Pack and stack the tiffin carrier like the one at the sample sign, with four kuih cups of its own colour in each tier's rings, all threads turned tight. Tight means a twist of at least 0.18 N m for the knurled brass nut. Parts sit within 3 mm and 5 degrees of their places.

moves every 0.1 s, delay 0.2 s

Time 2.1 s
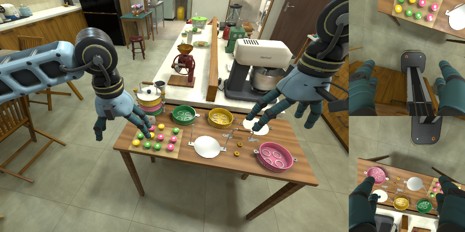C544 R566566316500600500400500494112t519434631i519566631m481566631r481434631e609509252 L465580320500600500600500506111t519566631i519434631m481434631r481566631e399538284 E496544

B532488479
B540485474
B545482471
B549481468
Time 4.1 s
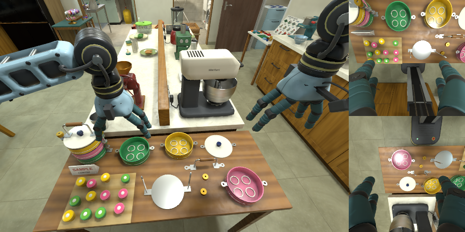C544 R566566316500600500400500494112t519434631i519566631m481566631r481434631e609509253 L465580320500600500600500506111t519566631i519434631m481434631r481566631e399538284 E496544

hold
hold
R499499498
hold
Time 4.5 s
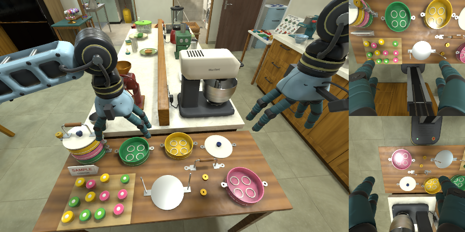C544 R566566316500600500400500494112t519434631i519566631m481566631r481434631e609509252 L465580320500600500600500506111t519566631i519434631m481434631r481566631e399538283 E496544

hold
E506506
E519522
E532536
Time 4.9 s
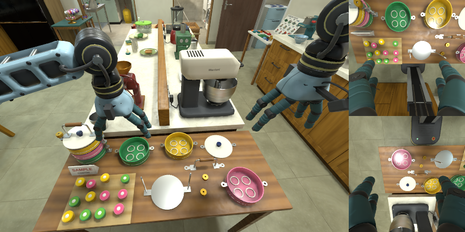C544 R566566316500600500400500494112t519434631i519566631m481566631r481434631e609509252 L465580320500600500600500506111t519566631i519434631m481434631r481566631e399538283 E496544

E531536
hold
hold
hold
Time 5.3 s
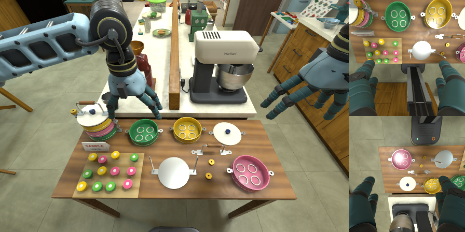C551 R575564310500600500400500504112t519434631i519566631m481566631r481434631e610506242 L474578325500600500600500496111t519566631i519434631m481434631r481566631e405536295 E502550

hold
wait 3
R502509498t500512500i500488500m500488500r500512500 L498507501t500488500i500512500m500512500r500488500
R505518497500499500500 L498516503500501500500
R509527498500497500500t500511500i500489500m500489500r500511500 L497524505500504500500t500489500i500511500m500511500r500489500
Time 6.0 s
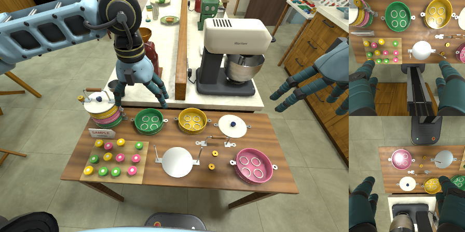C553 R577563308500600500400500507112t519434631i519566631m481566631r481434631e611506239 L477578326500600500600500493111t519566631i519434631m481434631r481566631e407535298 E504553

R513531499500494499500t500510499i500490499m500490499r500510499 L496528506500508501500t500489499i500510499m500510499r500490499
R516535501500488498500t500511500i500490500m500490500r500510500 L494530507501514502500t500489500i500511500m500511500r500489500
R518537502500483498500t500511500i500489500m500489500r500511500 L493531508501519502500t500489500i500511500m500511500r500489500
R519539503501478497500t500512500i500489500m500489500r500511500 L493531508501523502500t500488500i500512500m500512500r500488500
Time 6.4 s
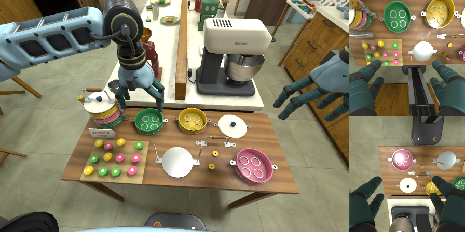C553 R580571308500600500400500504088t519448631i519552632m481552632r481448632e613509239 L477584328500600500599500489088t519552631i519447631m481447631r481553631e407538299 E504553

R520540503501475497500t500511500i500489500m500489500r500511500 L492532508501525502500t500488500i500511500m500511500r500489500
R520540503501473497500t500512500i500489500m500489500r500511500 L492532509501525503500t500488500i500511500m500511500r500489500
R520541502501473497500t500512500i500489500m500489500r500511500 L492532509502526503500t500488500i500512500m500512500r500488500
R519541501502473497500t500512500i500488500m500488500r500512500 L493532510502526502500t500488500i500512500m500512500r500488500
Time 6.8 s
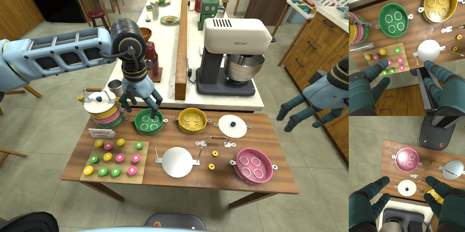C553 R586583309502600500402502482061t519463631i519540631m481540631r481460631e617514241 L475595331497600501594503466060t519537631i519461631m481461631r481540631e406543299 E504553

R518542499502473496500t500513500i500488500m500488500r500512500e512524500 L493531510502526502500t500488500i500512500m500512500r500488500
R515543496503473496500t500506500i500487500m500487500r500513500e511524499 L493532510502526502500t500495500i500513500m500513500r500487500
R513544494503473497500t500506500i500494500m500494500r500506500 L493532510503526502500t500494500i500506500m500506500r500494500
R510544491503473497500i500494500m500494500r500506500 L493532510503526502500i500506500m500506500r500494500
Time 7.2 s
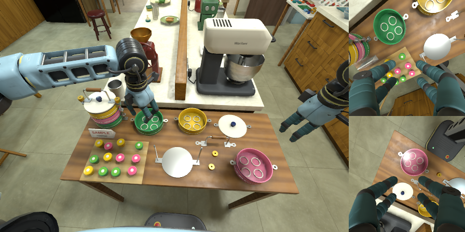C553 R593597310505600503412506453033t519478631i519527632m481527632r481473632e620521241 L472605334495600503580506440032t519522631i519474631m481474631r481526631e406547299 E504553

R507544489502473497500t500504499i500494498m500494498r500506498 L493532510503526502500t500496499i500505498m500505498r500495498
R503544485502473497500t500510497i500485495m500485495r500515495 L493531510503526501500t500490496i500515494m500515494r500485494
R500544482503474498500t500501500i500498500m500498500r500502500 L493532511503526501500t500499500i500502500m500502500r500498500
R496543479503474499500t500498501 L493532511503526501500t500502501
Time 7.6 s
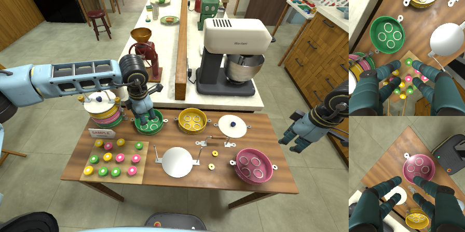C553 R597613309507600507431510428018t519484631i519518631m481518631r481482631e624529240 L470616338494600508558510419018t519516631i519482631m481482631r481518631e406551300 E504553

R492541477503474499500 L494532510503526501500
R488539474503474499500 L495531511503526501500e501508500
R486537473503475499500 L495532510503525500500
R483535472503478499500 L495532510503524500500
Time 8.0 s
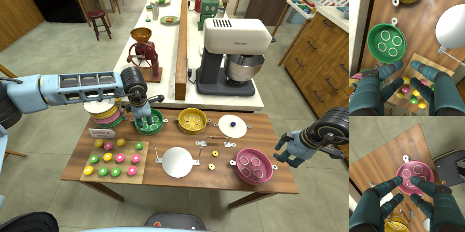C553 R596627303506599512456513411014t519485631i519515631m481515631r481485631e625534238 L469627342496599512532513406013t519515631i519485631m481485631r481515631e405555299 E504553

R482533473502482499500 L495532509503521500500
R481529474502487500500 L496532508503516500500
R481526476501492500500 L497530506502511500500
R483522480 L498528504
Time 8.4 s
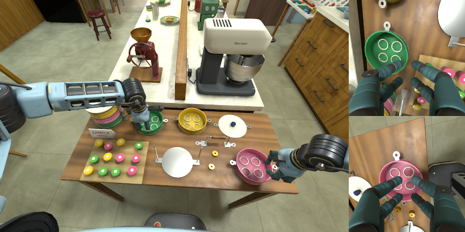C553 R592640295503599516480517403015t519484631i519516631m481516631r481484631e626537238 L467638346499599515505515401015t519516631i519485631m481485631r481515631e406558299 E504553

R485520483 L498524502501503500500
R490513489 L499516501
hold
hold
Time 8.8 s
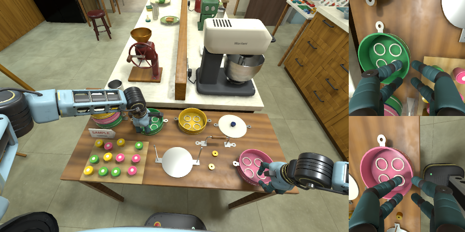C553 R586648288502598517487517402015t519484631i519516631m481516631r481484631e627546236 L467647348500599517495517402015t519516631i519485631m481485631r481516631e408563300 E504553

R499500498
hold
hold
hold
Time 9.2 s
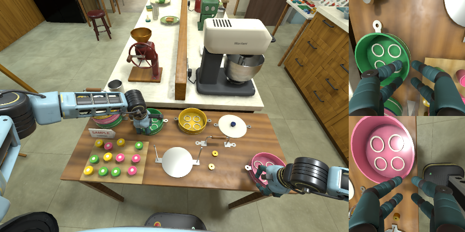C553 R585650287502598517487517402015t519484631i519516631m481516631r481484631e628549235 L467650348501598517495517402015t519516631i519485631m481485631r481516631e408564300 E504553

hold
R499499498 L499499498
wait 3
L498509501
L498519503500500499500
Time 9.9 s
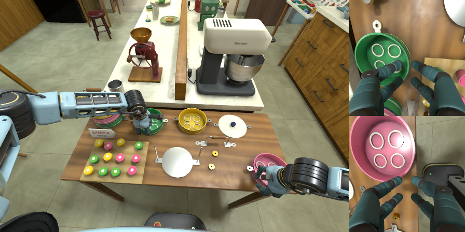C553 R585650286502598517487517402015t519484631i519516631m481516631r481484631e628549235 L467649348501598517495517402015t519516631i519485631m481485631r481516631e408563300 E504553

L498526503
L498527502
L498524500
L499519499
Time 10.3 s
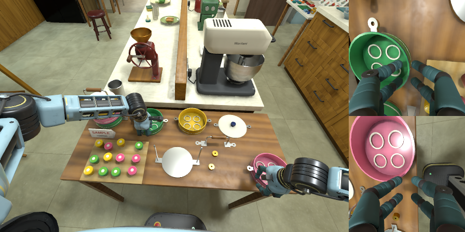C553 R585650286502598517487517402015t519484631i519516631m481516631r481484631e628549235 L466655349501599517495517402015t519516631i519485631m481485631r481516631e410566300 E504553

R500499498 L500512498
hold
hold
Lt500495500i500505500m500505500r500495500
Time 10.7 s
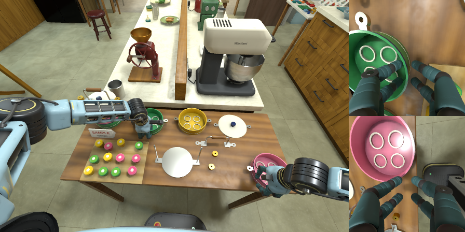C553 R585650286502598517487517402015t519484631i519516631m481516631r481484631e628549235 L466662349501599517495517402015t519516631i519485631m481485631r481516631e412569300 E504553

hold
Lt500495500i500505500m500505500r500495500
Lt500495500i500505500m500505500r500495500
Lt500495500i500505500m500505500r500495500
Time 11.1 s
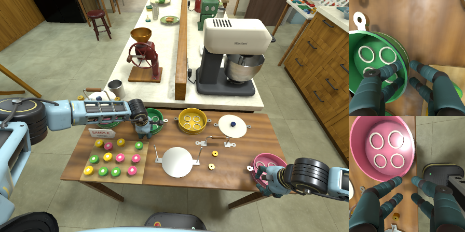C553 R585649286502598517487517402015t519484631i519516631m481516631r481484631e628548235 L466662349501598517495517402007t519512631i519488631m481488631r481512631e412570300 E504553

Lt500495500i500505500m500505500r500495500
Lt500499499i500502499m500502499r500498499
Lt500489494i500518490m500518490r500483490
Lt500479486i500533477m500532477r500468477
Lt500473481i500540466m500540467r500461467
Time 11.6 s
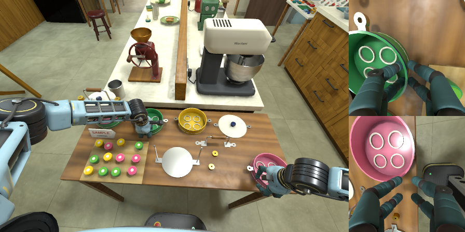C553 R585650286502598517487517402015t519484631i519516631m481516631r481484631e628548235 L466662349501598517495517402000t519508631i519491632m481492632r481508631e412570300 E504553

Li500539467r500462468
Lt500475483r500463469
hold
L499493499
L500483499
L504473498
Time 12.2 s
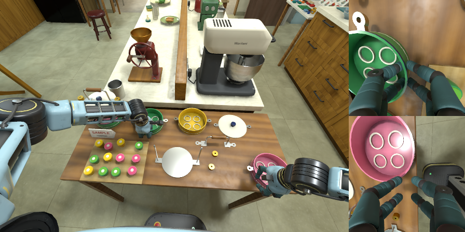C553 R585649286502598517487517402015t519484631i519516631m481516631r481484631e628548235 L466662349501599517495517402000t519505629i519493630m481494630r481506630e412570300 E504553

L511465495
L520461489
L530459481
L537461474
